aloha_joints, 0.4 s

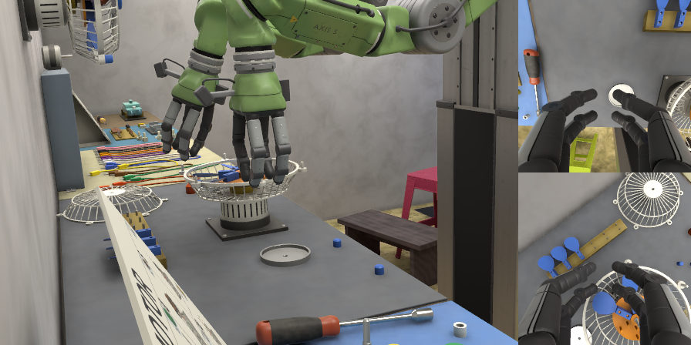R joints -31 7 41 57 121 117 -66, 567 -3 169, 31 -21 -93, -58 -81 -1, 22, tips 18 -19 146, 18 19 147, -18 18 146, -18 -19 147. L joints 7 -12 60 59 129 135 -147, 495 249 160, 0 0 -100, 1 -100 0, 21, tips 19 19 146, 18 -19 146, -18 -18 147, -18 19 146. Torso joints 844. Base. Camera 753 1069 355, -29 -93 -22, -95 31 -7
[0.123, -0.213, 1.048, 1.025, 2.260, 2.362, -2.563, 0.17, 0.019, 0.019, 0.146, 0.018, -0.019, 0.146, -0.018, -0.018, 0.147, -0.018, 0.019, 0.146, -0.547, 0.131, 0.713, 0.987, 2.106, 2.036, -1.146, 0.17, 0.018, -0.019, 0.146, 0.018, 0.019, 0.147, -0.018, 0.018, 0.146, -0.018, -0.019, 0.147, 0.844, 0.000, 0.000, 0.000]

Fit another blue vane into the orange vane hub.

[0.123, -0.213, 1.049, 1.024, 2.260, 2.363, -2.564, 0.17, 0.019, 0.019, 0.146, 0.018, -0.019, 0.147, -0.018, -0.019, 0.147, -0.018, 0.019, 0.147, -0.469, 0.297, 0.517, 0.886, 2.425, 1.543, -1.385, 0.18, 0.018, -0.019, 0.146, 0.018, 0.019, 0.146, -0.018, 0.019, 0.146, -0.018, -0.019, 0.147, 0.844, 0.000, 0.000, 0.000]
